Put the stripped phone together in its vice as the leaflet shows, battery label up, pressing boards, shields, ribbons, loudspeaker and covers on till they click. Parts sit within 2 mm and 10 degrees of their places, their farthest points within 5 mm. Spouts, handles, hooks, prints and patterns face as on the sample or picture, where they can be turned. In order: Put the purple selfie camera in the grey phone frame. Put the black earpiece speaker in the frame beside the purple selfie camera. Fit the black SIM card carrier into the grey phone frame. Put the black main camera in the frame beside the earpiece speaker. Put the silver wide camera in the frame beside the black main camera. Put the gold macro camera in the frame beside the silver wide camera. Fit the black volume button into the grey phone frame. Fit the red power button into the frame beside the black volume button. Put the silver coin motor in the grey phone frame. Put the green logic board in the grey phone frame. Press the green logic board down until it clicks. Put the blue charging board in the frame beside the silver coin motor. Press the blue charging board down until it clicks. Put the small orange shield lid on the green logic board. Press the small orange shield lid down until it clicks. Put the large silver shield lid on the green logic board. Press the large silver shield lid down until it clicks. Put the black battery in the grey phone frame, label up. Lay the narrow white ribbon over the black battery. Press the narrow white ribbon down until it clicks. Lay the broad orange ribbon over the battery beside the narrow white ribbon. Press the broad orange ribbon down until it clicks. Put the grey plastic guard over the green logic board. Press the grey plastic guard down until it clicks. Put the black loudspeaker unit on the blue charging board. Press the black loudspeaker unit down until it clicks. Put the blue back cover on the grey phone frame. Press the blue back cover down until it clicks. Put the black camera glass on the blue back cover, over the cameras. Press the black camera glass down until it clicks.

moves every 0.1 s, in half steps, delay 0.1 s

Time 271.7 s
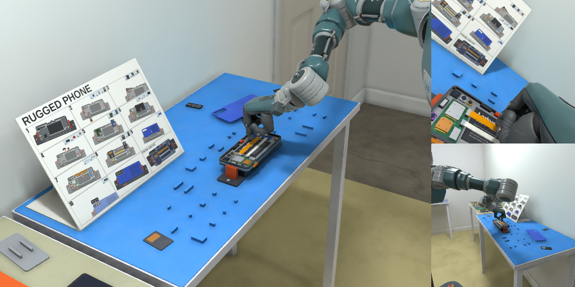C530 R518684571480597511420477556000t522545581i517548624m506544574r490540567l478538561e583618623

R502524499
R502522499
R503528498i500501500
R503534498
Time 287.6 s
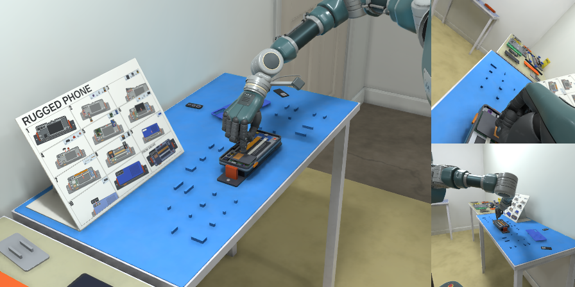C530 R512684555487597480447477418000t522545581i517548624m506543575r490540567l478539560e592611628

R502524499i500498500
R502522499i500499500
R504528499502500499500i500501500
R504534499
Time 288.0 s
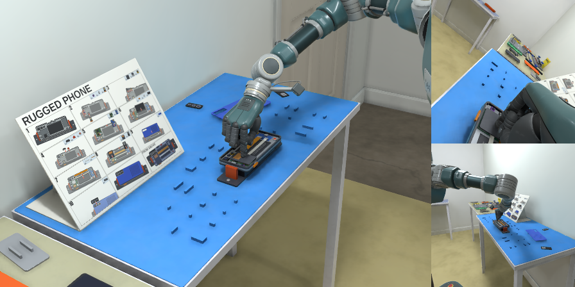C530 R512686555486597480447476419000t521544580i518546624m507543574r490540566l478539560e591613628

R506538501
R506538501
hold
hold
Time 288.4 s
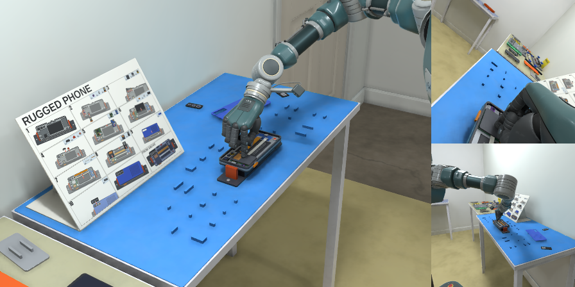C530 R512687555486597480447475419000t521543581i518544623m507543574r490540566l478539560e591614627

Ri499504502
R507526503i499505502
R504508502e500488503
R503492500i499506502
R502478499
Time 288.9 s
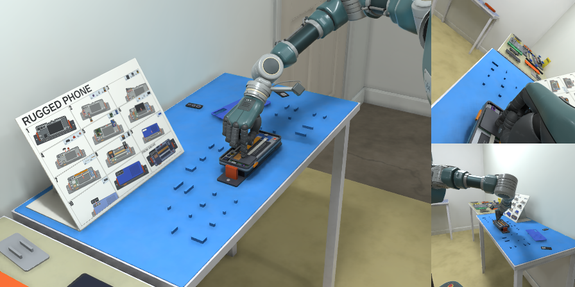C530 R512686556487597481447477419000t521544580i517548625m507543574r490540566l478539560e591613628

R502474496i500501500
Ri500497499
R502496499
R502500499
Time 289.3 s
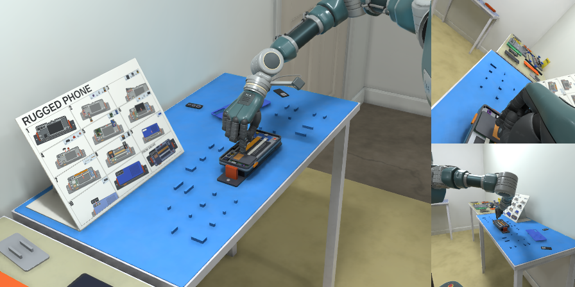C530 R512683556487597481447477418000t521544580i517549625m507543574r490540566l478539560e592611628

Ri500499500
R509502509
R522502531
R536500551
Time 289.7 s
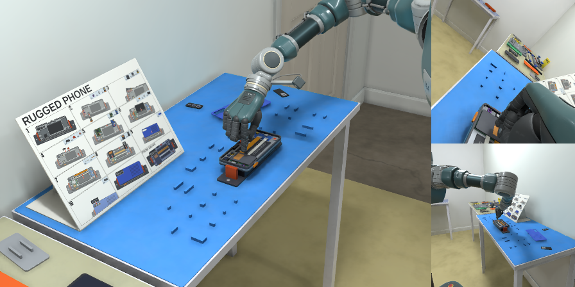C530 R513683557487597481447477418000t521544580i517548624m507543574r490540566l478539560e593611628

R542500563
R544500567
R544502567
R540502560
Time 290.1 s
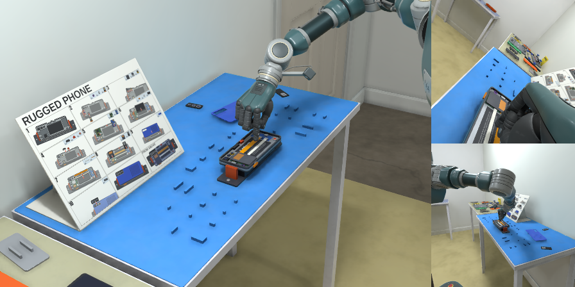C530 R522682571487597481447477418000t521544580i517547624m507543574r490540566l478539560e605609632

R533502550
R523502533
R510502515500500500500
hold
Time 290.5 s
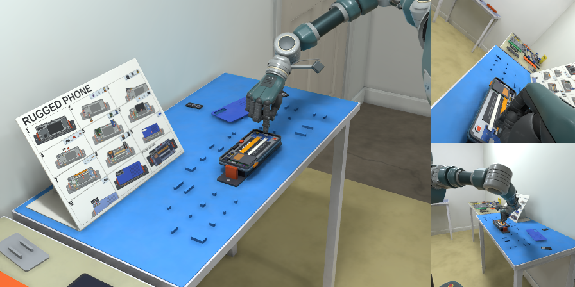C530 R528683580487597481447477418000t521544580i517547624m507543574r490540566l478539560e614606633

hold
hold
R502514499
R502526499
R502528499
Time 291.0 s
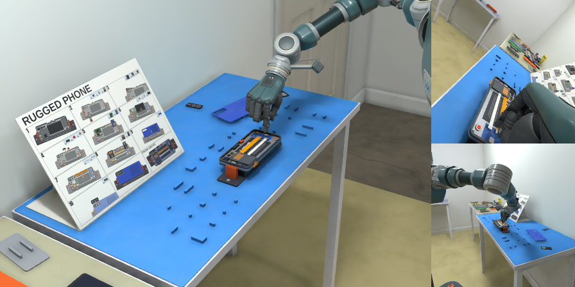C530 R528684581487597481447477418000t521544580i517547624m507543574r490540566l478539560e614606633

R500522497
R500522497
R502522499
R503532500
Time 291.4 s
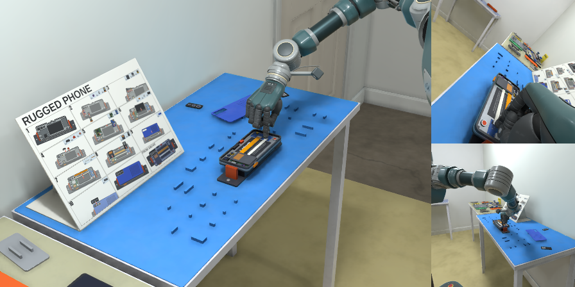C530 R527687580487597481447477419000t521544580i518546624m507543574r490540566l478539560e612607632

R503538500
R504540502
R504536502
R506518501
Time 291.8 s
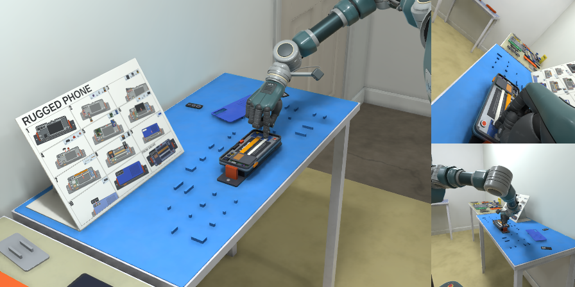C530 R527688580486597480447475419000t521544580i518545623m507543574r490540566l478539560e612607632

R503496500i499504501
R502480499i499504501
R499470496
R502478496i500502501
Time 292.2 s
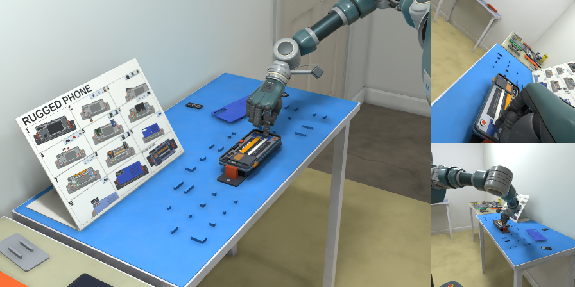C530 R528686581487597481447477418000t521544580i517547624m507543574r490540566l478539560e613607632

hold
Ri500501500
hold
hold
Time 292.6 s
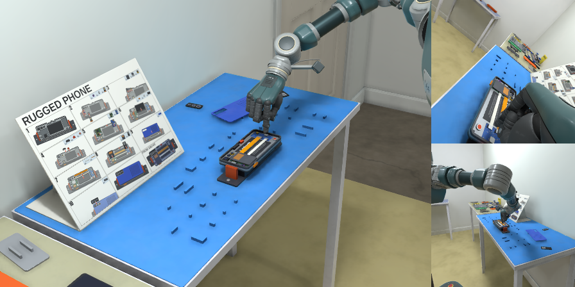C530 R528683581487597481447477418000t521544580i517548625m507543574r490540566l478539560e614606633

Rt499500508i498509503
Rt497492529i497527504
Rt496468542i498545502
Rt495450533i500546497l501500500
